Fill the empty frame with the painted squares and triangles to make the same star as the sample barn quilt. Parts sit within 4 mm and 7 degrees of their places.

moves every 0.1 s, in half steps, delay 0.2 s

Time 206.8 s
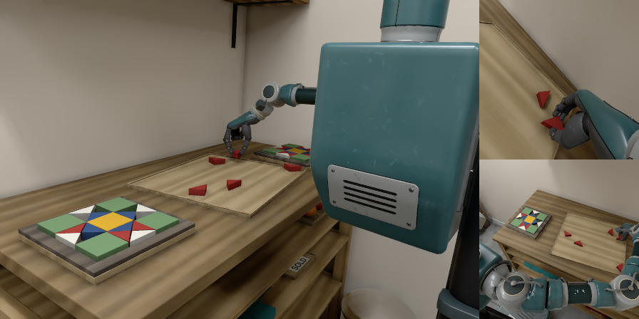C515 R503571543497600501405497530019t515528624i524562626m506563626r490541562l479540556e590519484

R456478390498506496500
R452480383498506496500
R448484379498508496500
R450488379498508496500e472484505
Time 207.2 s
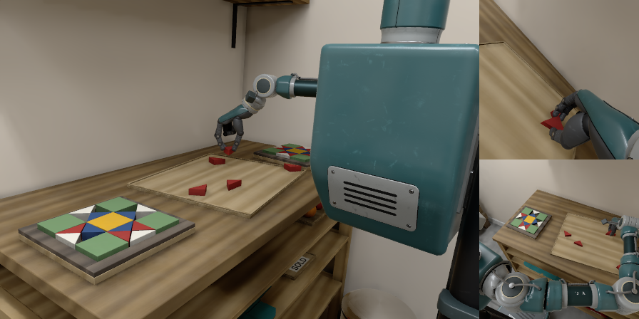C515 R494565521499600501406499534019t515528624i524562626m506563626r490542560l478540555e593514484

R450488379498508496500
R450488379498506498500
R450492377498506496500
R450492377498508496500e428488500
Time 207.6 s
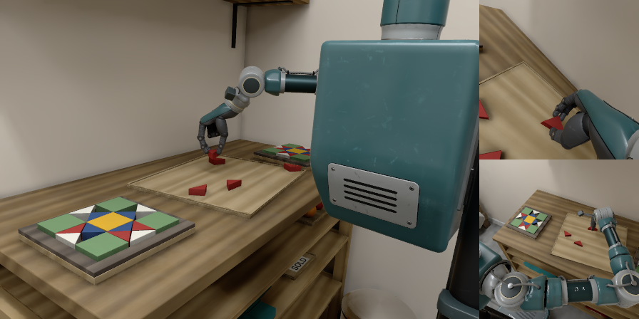C515 R484562499502600500408502539019t515528624i524562626m506563626r490542560l478540555e588511485

R448494379498508496500e422488498
R450494379498506498500e412494491
R450496379496506498500e407492485
R450498379496508496500e397492477
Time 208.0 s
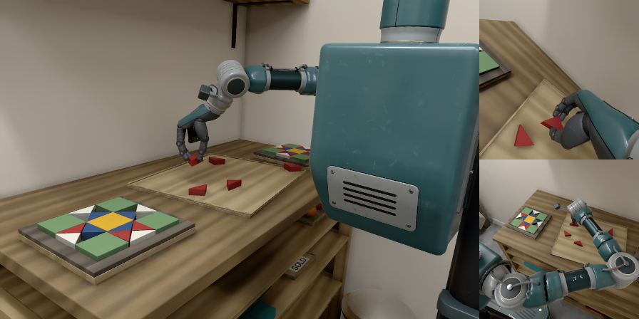C515 R473561473505600499410505543019t515528624i524562626m506563626r490542560l478540555e573510485

R450498377498508496500e393492468
R450500377498506498500e394496460
R452502379498506498500e396498453
R452504379498508496500e393502440
